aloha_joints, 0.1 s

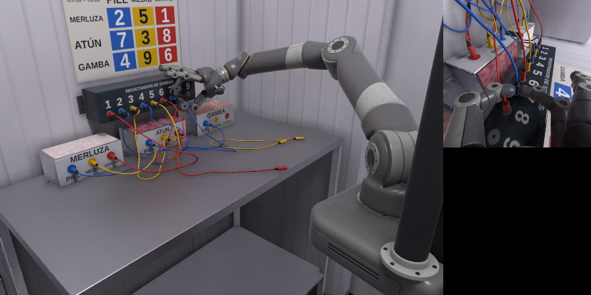R joints 37 63 58 63 3 70 -121, 815 127 166, 24 91 -35, -7 37 93, 4, tips 0 -16 158, 30 109 169, 0 12 160, -30 110 168. Torso joints 680. Base. Camera -266 682 475, 76 -52 -39, -58 -82 -2
[0.646, 1.108, 1.019, 1.094, 0.053, 1.221, -2.116, 0.03, 0.000, -0.016, 0.158, 0.030, 0.109, 0.169, 0.000, 0.012, 0.160, -0.030, 0.110, 0.168, 0.680, 0.000, 0.000, 0.000]

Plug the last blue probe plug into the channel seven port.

[0.669, 1.084, 1.027, 1.147, 0.063, 1.187, -2.118, 0.10, 0.000, -0.021, 0.157, 0.030, 0.124, 0.158, 0.000, 0.019, 0.159, -0.030, 0.123, 0.159, 0.680, 0.000, 0.000, 0.000]
